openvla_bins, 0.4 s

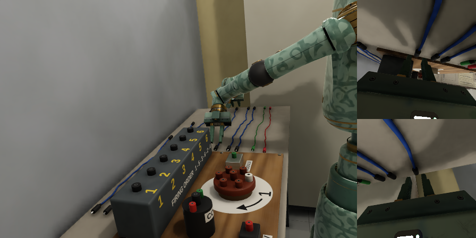R 340 -87 1615, 32 44 84, -94 3 35, 26. L 156 87 1136, -14 89 -43, 93 -3 -36, 26. Base. Camera 1266, -14 -95 -29

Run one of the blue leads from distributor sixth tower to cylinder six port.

132 142 137 127 126 129 61 128 145 127 128 126 127 60 128 128 128
